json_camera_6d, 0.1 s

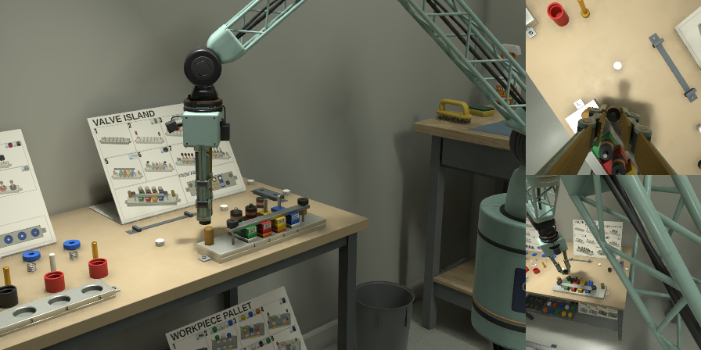R -139 80 1605, -1 96 28, 2 -28 96, 27. Base. Camera 621, -2 -96 -28
{"arm": {"position": [-0.139, 0.080, 1.605], "rotation": [-1.000, -0.014, 0.016, 0.019, -0.275, 0.961], "gripper": 0.027}, "base": [0.000, 0.000, 0.000]}

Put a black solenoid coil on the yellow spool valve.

{"arm": {"position": [-0.091, 0.033, 1.610], "rotation": [-0.999, 0.029, -0.045, -0.051, -0.282, 0.958], "gripper": 0.000}, "base": [0.000, 0.000, 0.000]}
